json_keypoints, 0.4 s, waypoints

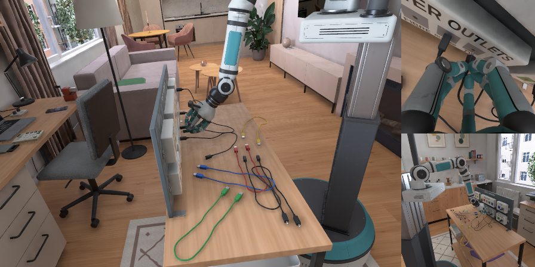R 561 408 903, 60 30 -74, 22 -95 -20, 10, tips 0 -13 146, 11 -4 145, 7 10 145, -6 12 146, -12 -6 146. Base. Camera 21 1221 1410, 45 -75 -48, -88 -47 -9
{"arm": {"points": [489.1, 371.9, 992.2, 557.4, 421.9, 905.9, 564.0, 393.6, 899.8], "thumb": [0.0, -13.0, 145.6], "index": [11.3, -3.9, 145.3], "middle": [7.2, 9.7, 145.2], "ring": [-6.5, 11.8, 146.2], "little": [-12.4, -5.8, 146.3]}, "base": [0.0, 0.0, 0.000]}

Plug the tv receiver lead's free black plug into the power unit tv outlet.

{"arm": {"points": [495.3, 376.4, 987.4, 564.6, 421.8, 900.0, 569.1, 402.7, 895.9], "thumb": [0.0, -11.5, 145.0], "index": [9.8, -3.2, 144.3], "middle": [6.2, 8.4, 144.5], "ring": [-5.6, 7.7, 144.5], "little": [-8.9, -3.3, 144.4]}, "base": [-0.4, 0.3, 0.000]}
